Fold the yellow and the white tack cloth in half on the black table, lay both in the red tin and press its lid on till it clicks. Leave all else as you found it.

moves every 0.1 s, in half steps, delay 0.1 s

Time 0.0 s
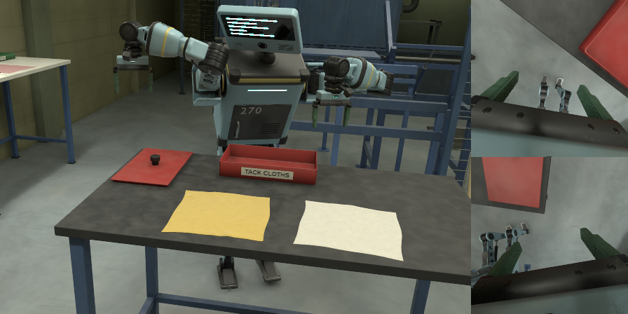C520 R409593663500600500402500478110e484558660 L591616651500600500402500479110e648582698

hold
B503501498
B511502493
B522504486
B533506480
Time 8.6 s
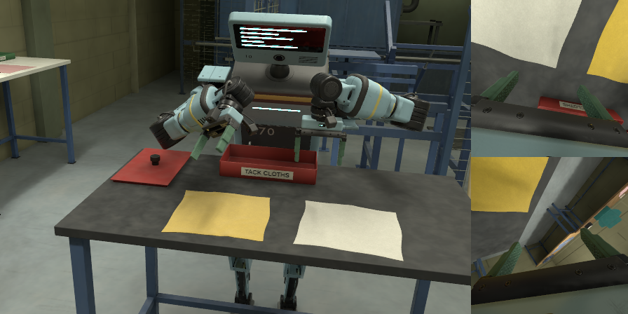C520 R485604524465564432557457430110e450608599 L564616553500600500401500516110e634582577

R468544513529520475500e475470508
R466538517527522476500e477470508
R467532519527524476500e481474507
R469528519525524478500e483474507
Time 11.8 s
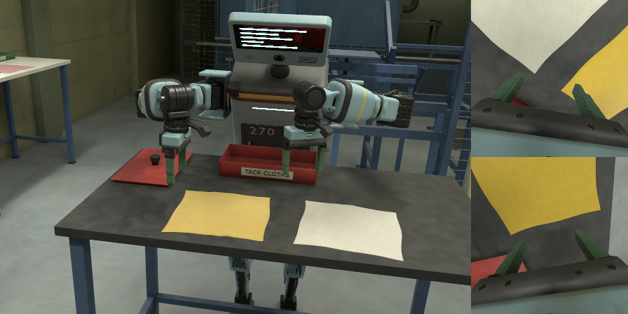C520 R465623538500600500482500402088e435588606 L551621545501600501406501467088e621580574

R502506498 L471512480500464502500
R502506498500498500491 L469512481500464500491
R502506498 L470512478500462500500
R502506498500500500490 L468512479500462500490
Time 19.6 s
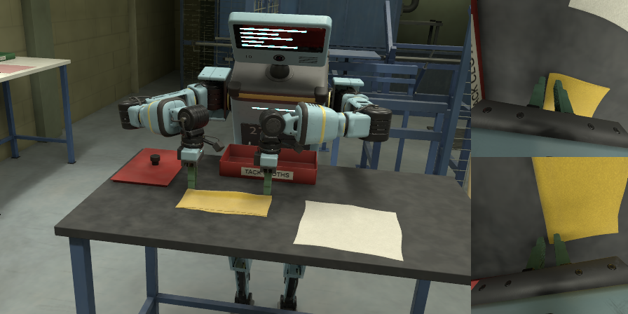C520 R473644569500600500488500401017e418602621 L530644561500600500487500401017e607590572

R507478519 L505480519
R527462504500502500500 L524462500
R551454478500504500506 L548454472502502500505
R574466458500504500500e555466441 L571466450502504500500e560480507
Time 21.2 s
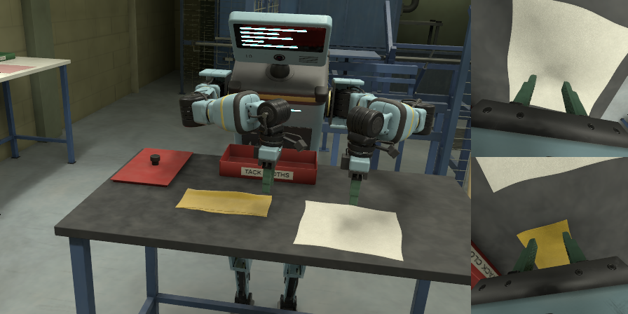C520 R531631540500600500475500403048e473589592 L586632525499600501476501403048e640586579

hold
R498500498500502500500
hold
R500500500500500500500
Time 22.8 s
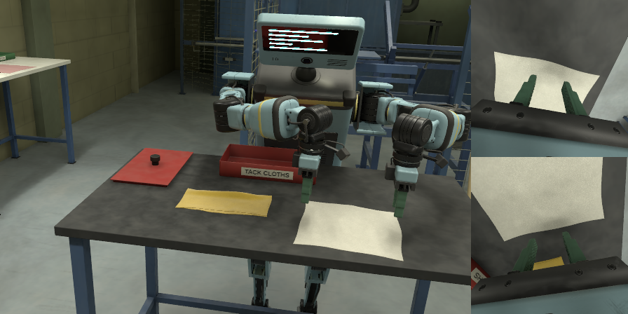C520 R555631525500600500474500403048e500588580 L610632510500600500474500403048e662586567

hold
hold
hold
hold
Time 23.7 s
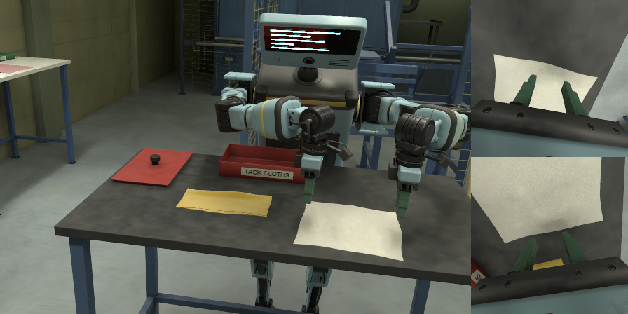C520 R555631525500600500474500403048e502588579 L611631509500600500474500403048e663586566

R502534502 L500532502
R504562501500498500500 L501562504
R504570499 L501570504
R504560499 L502560502
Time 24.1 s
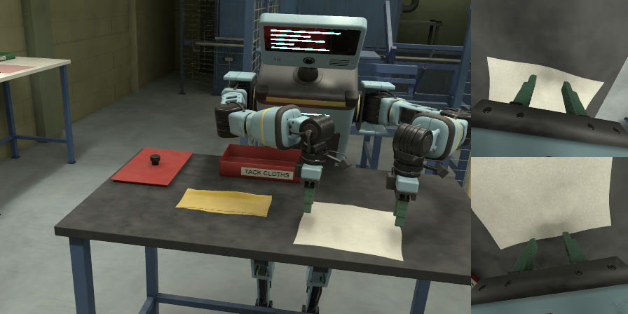C520 R556640525500600500475500403048e501592579 L611640510500600501474501403048e664589566

R502544502 L500542502
R500528502 L500528502
R500512500 L500514500
hold
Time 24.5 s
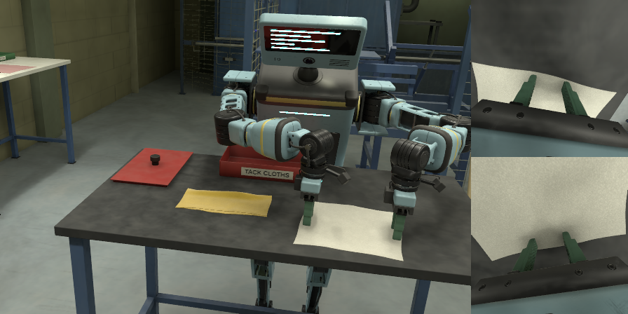C520 R557647525500600500475500403048e501598579 L611648510500600500474500403048e665593566

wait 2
L500508500
R500508498500500500492 L500508500500500500492
hold
R498506498500500500490 L500508500500500500490
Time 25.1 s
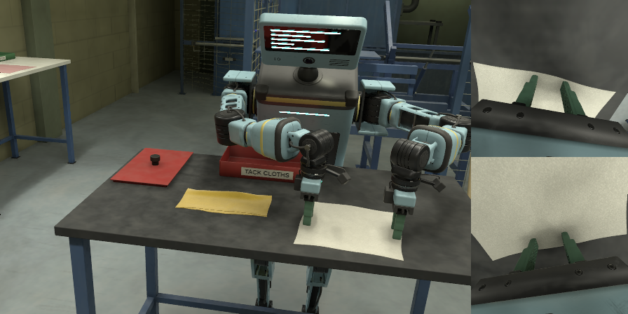C520 R557647526501600501475501403041e501598579 L611648511500600500474500403041e665593566

R497506496 L500508498500500500495
R497506496500500500492 L500508498500500500494
hold
R499508496500502502490 L500508498500500500490
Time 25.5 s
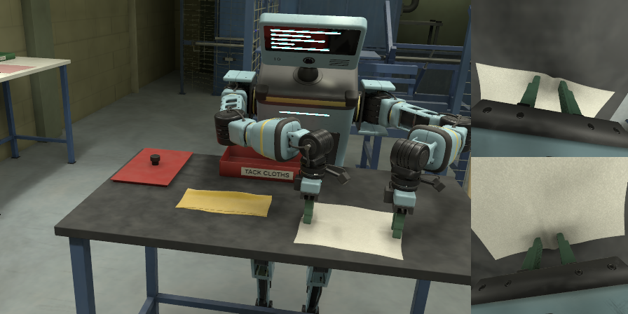C520 R557647526501600501475501403029e501598579 L611648511500600500474500403030e665593566

R499508496500500502490 L500508498500500500490
R500506498500500500493 L500510498500500500490
hold
R498508498500500500490 L500508498500500500491
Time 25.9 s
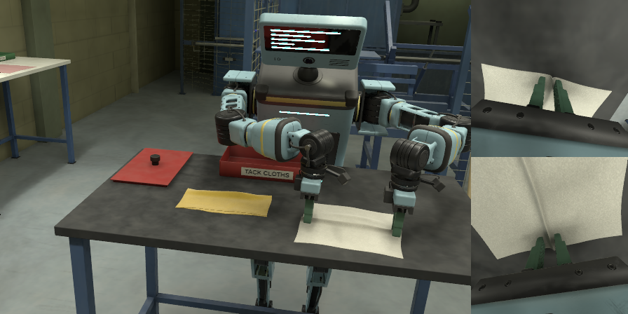C520 R557647526500600501474501403019e502598579 L611648511500600500474500403017e665593566

hold
R499506496500500500495
R499506496500500500495
hold
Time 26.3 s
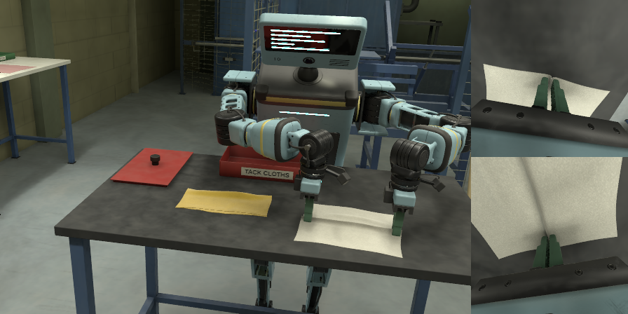C520 R556647525501600501475501403003e501598579 L611648511500600500475500403008e665593566

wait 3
R500504498 L500506498
R500500498500502500500 L500502498
R500494500 L500496498
R500488500498500500500 L500488498500500500495
R499472496494500503500 L499472496498500500500
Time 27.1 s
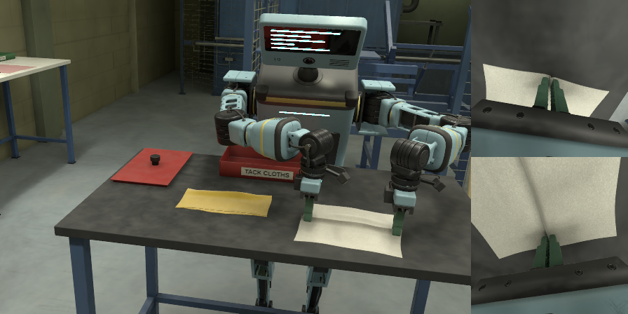C520 R556647525501600501474501403003e501598579 L611647510500600500475500403007e665593566

R497452492490500504500 L497452494492500503494
R495428483487500504500 L495430483487500504500
R492412473481500505500 L493412471483500505500
R492402465479500506500 L490402463479500506500
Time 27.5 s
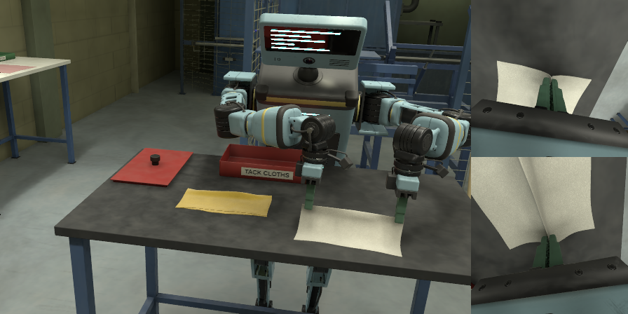C520 R556635522498600493474492404003e501592579 L610635507498600493475493404002e666589566

R490402461479500506500e509436507 L490402461479500506500
R493418469479500506500 L493420469479500506500
R495444485483500505500 L497446484483500505500
R505490519494500503500 L505490519494500501500
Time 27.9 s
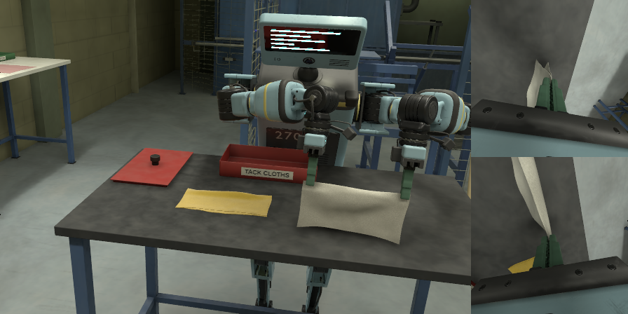C520 R554616516494597477475476406003e503580580 L608617500494597478475477406002e664582566

R515528554506500499500 L515526554506500497500
R521544576513500496500 L521540576515500495500
R522540584517500495500 L522538584519500495500e543510525
R522542588519500495500 L522542588519500495500e543510525
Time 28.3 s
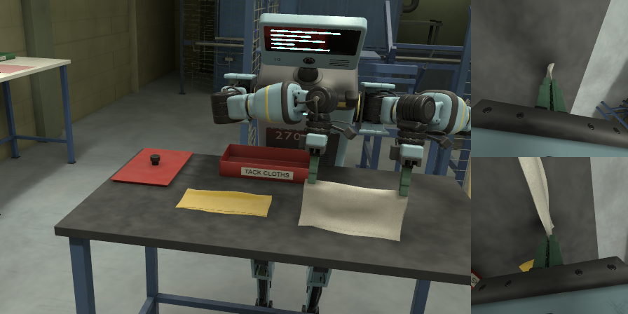C520 R557621527495598481475481405003e498583580 L611621512495598483475482405002e671583570

R524550587521500494500 L523548589519500495500e541516526
R524560587521500494500 L525560589521500494500e538526524
R522568584519500495500e486546500 L522566584520500497500e537526526
R518570572513500496500e488542502 L518568572514500498500
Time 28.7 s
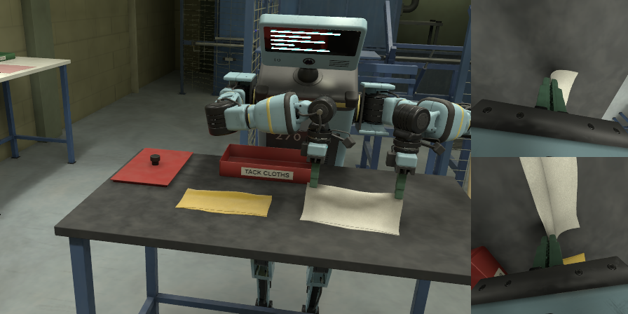C520 R562632546499600496474495403003e494591579 L617632531499600496474496403002e680586575

R516562558506500499515 L516562558506500499515
R511548541 L511548543
R506528525 L507528527502500500500
R502512512 L502512512
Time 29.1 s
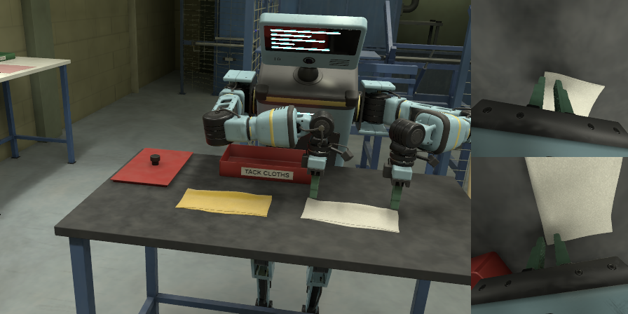C520 R565643557499600499474499403018e492599580 L620643542500600500475500403017e687591580

R501504504 L501504504
hold
hold
R504490512502500498500 L502490510
R502478522 L499480520498500500500
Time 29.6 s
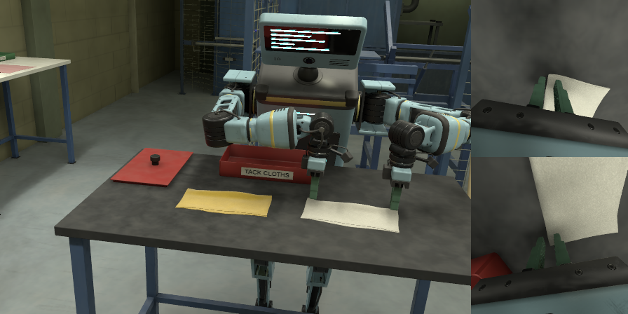C520 R565644558499600500474499403018e492600580 L620644543500600501474501403017e687592581

R475464520e474474502 L475464522498498500500
R443456511500498500505e445452509 L446456517500498500503
R414468508500496500500e416462522 L417468514500498500500
R398486509500496500500e408488529 L401488516500496500506
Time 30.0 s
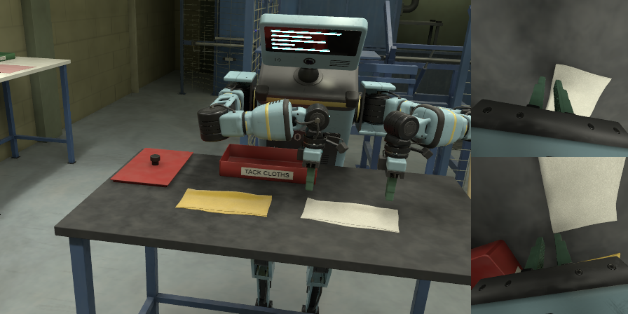C520 R560637562500600500475500403023e486595581 L615638547500600500475500403017e685590579

R392500512502496500500e401504539 L397498517
R392500512502496500503 L399500517502496500509
R396496509500496500500 L401496516500496500500
R396500511500496502503 L402500518500496500503
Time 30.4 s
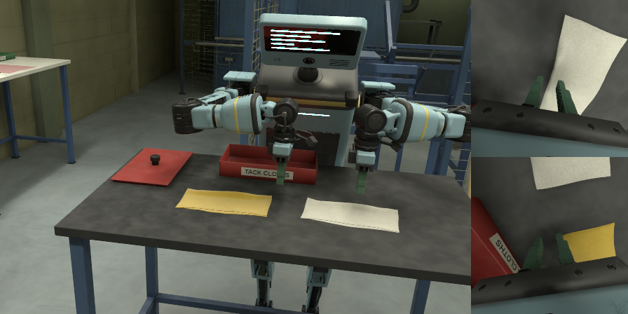C520 R538635564501600500478500403026e465593589 L593636551500600500478500402026e669587568

R394498511502496502500 L401498516e412490468
R394498511502496502503 L401498516500496502503e411488474
R394498511500496500500 L402498518500496502500
R396498511500496500503 L402498518500496500503
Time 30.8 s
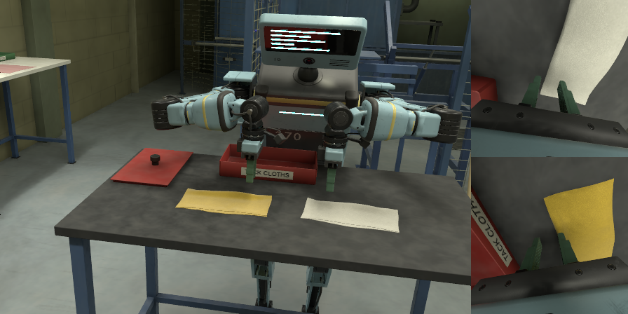C520 R515635566500600500481500402032e448595601 L572636554500600500481500402032e649586561

R396498509e439498575 L401498516500496500500
R394500509500496502503e449492573 L401498516500496500500
R394498511500496502500 L402498518
R398498511500496500500 L402498518500496502500
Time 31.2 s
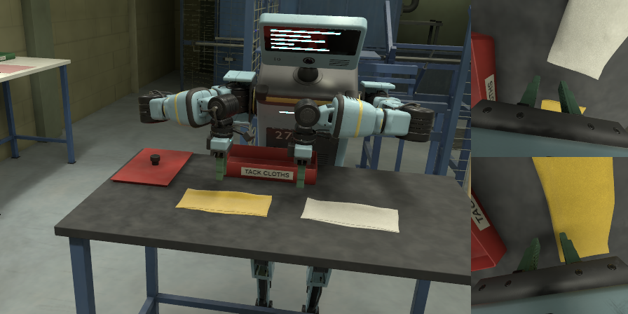C520 R492635568500600500484500401038e435595618 L551635558501600500484501401035e628585559

R410498509 L413498514
R428500508502498502500 L431498511498498500505
R460498505 L461498506
L488500502500500502497
